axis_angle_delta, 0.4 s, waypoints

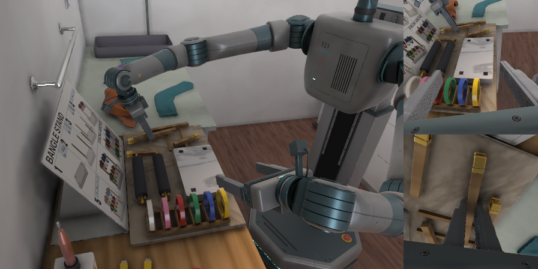R 711 -300 39, -36 4 -93, -11 -99 0, 13. L 692 199 217, -10 -88 -47, -99 11 0, 100. Base. Camera 1072 590 682, -46 -69 -56, -85 53 4

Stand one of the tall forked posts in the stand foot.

right position: 0.4 8.3 7.8; rotation: -0.21 -0.97 -0.09 26.5; gripper: 0.0
left position: 0.0 0.0 0.0
